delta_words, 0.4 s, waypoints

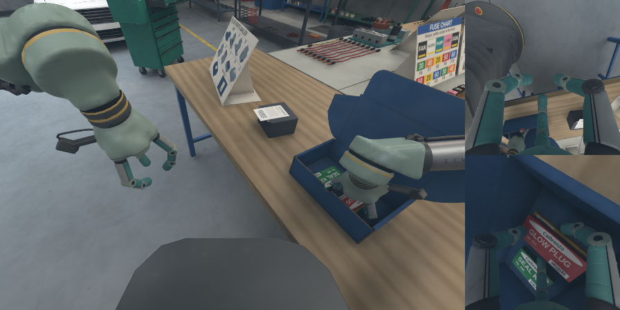R 347 453 285, 45 86 25, -75 51 -43, 66, tips 0 -37 145, 38 19 146, -38 20 146. L -169 314 260, 7 99 12, -73 -3 69, 39, tips 0 29 146, 23 -13 145, -23 -14 145. Base. Head 0 46. Camera 489, 0 72 69, 100 0 0

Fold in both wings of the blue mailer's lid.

R left 6 up 33 near 3 open 2t500495501i498501500m501501501 L left 15 up 23 away 33 tipaway 8 cw 31 tipright 2 close 7t500498500i498501500m503501499
